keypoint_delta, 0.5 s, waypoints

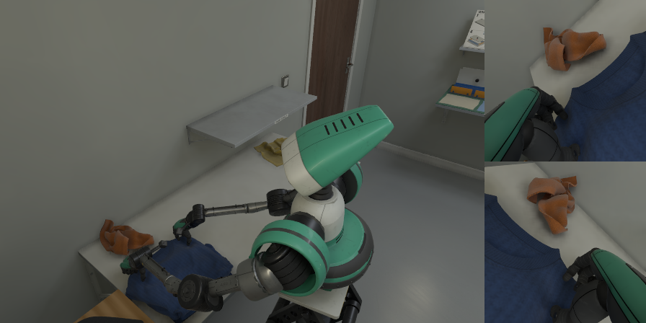R -287 1113 1122, 2 100 0, -83 1 56, 26, tips 14 19 124, 15 75 125, 6 44 74, -10 40 66, -21 39 60. L -437 1111 934, 0 100 0, 70 0 -71, 26, tips 15 -19 124, 15 -75 125, 6 -44 74, -10 -40 66, -21 -39 60. Base. Camera 1170, -1 53 85, 100 2 0

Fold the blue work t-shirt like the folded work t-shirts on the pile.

R499504500494501505506500497t501505501i500495500m500500500r500500500l500500500 L500506499487500513513500487t501495500i500505500m500500499r500500499l500500500 B500500500
